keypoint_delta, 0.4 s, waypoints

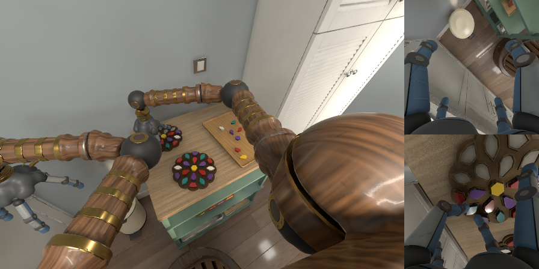R -280 671 581, 0 100 0, 82 0 -57, 23, tips 0 -21 178, 136 0 166, -1 21 179, -139 0 163. L -579 590 225, 0 100 0, 85 0 53, 195, tips 0 110 179, 110 0 179, 0 -110 179, -110 0 179. Base. Head -32 46. Camera 709, 0 72 69, 100 0 0

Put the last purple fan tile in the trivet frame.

R515476500499500505500500492t500499500i507500494m500500500r495500496 L501500500499499500499500500 B500500500 E498500
